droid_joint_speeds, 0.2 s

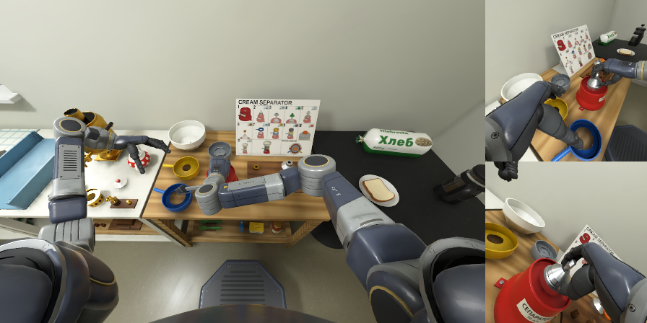R joints -6 62 -100 85 1 -92 99, 495 97 153, 43 -6 -90, 90 2 43, 36, tips 15 21 124, 24 73 126, 6 72 125, -10 41 61, -21 40 55. L joints 58 54 -41 64 84 -101 -29, 488 331 229, -32 -48 -82, -83 55 0, 96, tips 15 12 123, 21 -106 124, 4 -106 125, -13 -107 122, -28 -104 102. Torso joints 597. Base. Head 0 52. Camera 109 2 711, 61 0 -79, 0 -100 0

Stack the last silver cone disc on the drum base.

[0.00, 0.00, 0.00, 0.00, 0.00, 0.00, 0.00, 0.77, 0.003, -0.011, 0.003, 0.000, 0.000, 0.000, 0.000, 0.005, 0.002, 0.000, 0.000, 0.000, 0.000, 0.000, 0.000, 0.00, 0.00, 0.00, 0.00, 0.00, 0.00, 0.00, 0.00, 0.000, 0.000, 0.000, 0.000, 0.000, 0.000, 0.000, 0.000, 0.000, 0.000, 0.000, 0.000, 0.000, 0.000, 0.000, 0.000, 0.000, 0.000, 0.00, 0.00, 0.00]
